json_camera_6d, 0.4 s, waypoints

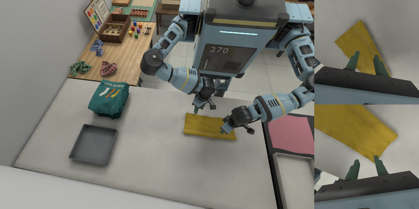R 258 32 944, 1 60 80, -80 48 -35, 42. L 391 141 876, 4 44 90, -78 57 -24, 42. Base. Camera 1741, -3 -52 -86
{"right": {"position": [0.258, 0.032, 0.944], "rotation": [0.597, 0.642, -0.482, -0.802, 0.482, -0.352], "gripper": 0.042}, "left": {"position": [0.391, 0.141, 0.876], "rotation": [0.618, 0.694, -0.368, -0.785, 0.571, -0.241], "gripper": 0.042}, "base": [0.000, 0.000, 0.000]}

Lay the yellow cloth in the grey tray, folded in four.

{"right": {"position": [0.296, 0.045, 0.951], "rotation": [0.189, 0.762, -0.619, -0.982, 0.145, -0.121], "gripper": 0.042}, "left": {"position": [0.357, 0.151, 0.886], "rotation": [0.224, 0.889, -0.399, -0.973, 0.225, -0.045], "gripper": 0.042}, "base": [0.000, 0.000, 0.000]}
